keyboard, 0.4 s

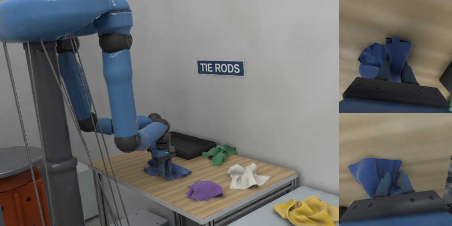R -79 660 1711, 0 100 0, -79 0 -61, 27. L -115 667 1871, 0 100 0, 79 0 61, 31. Base. Camera 1544, -2 22 98, 100 9 0

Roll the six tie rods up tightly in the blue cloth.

R> f10 s1 L> x5
